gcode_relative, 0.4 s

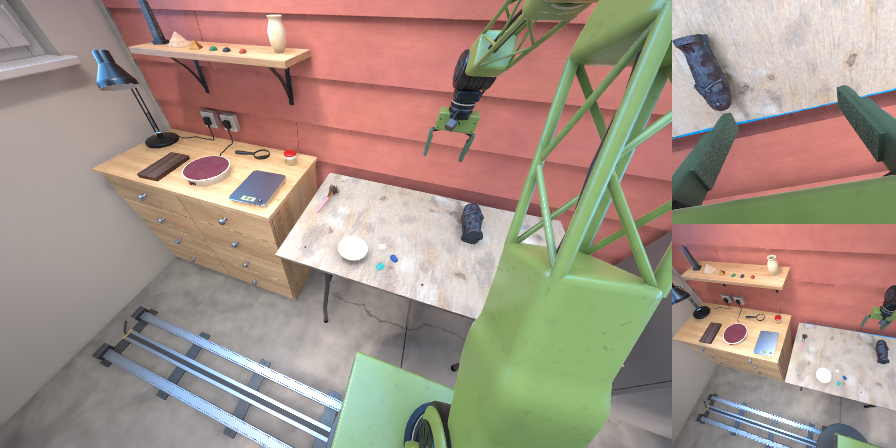R 795 115 1042, 0 0 -100, 0 100 0, 104. Base. Camera 15 222 1437, 64 23 -73, 34 -94 0

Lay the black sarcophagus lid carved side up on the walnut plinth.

G91 G1 X-31.5 Y-62.3 Z-51.9 A-0.4 B-5.4 C-0.3 S104.0
